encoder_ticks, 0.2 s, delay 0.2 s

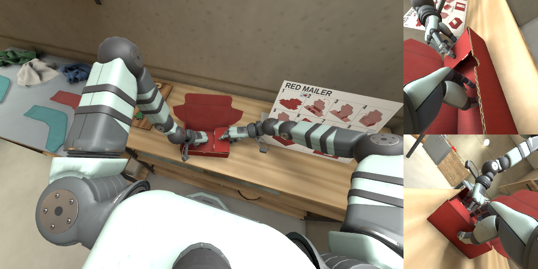R joints 89 27 49 86 -2 -36 -114, 436 -4 834, -8 35 -93, -21 91 36, 26, tips 13 18 105, 13 76 105, 5 37 62, -8 34 55. L joints 109 15 9 122 -21 33 -76, 397 114 795, 9 6 -99, -62 78 -1, 14, tips 13 -21 104, 13 -57 105, 6 -36 62, -8 -34 55. Torso joints 747. Base. Head 18 62. Camera 112 19 1462, 45 14 -88, 30 -95 0
3058,2354,2604,3028,2020,1637,748,26,13,18,105,13,76,105,5,37,62,-8,34,55,3287,2219,2151,3436,1807,2425,1185,14,13,-21,104,13,-57,105,6,-36,62,-8,-34,55,747,0,0,2048,2247,2752

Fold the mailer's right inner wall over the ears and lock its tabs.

3082,2336,2587,3033,2047,1653,752,20,13,23,105,13,75,105,5,37,62,-8,34,56,3269,2218,2150,3421,1806,2423,1182,23,17,-17,105,13,-68,105,6,-36,62,-8,-34,55,746,0,0,2048,2247,2751
